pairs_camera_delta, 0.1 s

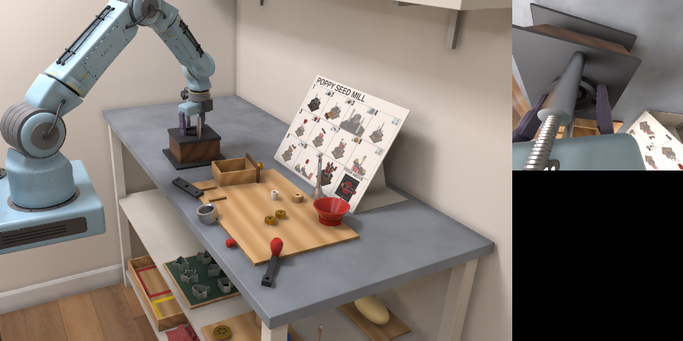R -179 -144 1673, -1 91 41, 63 -31 71, 72. Camera 644, 2 -92 -40

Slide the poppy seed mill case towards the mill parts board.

position x=-1 y=-2 z=-1 rotation rx=-0.3 ry=-0.2 rz=+0.3
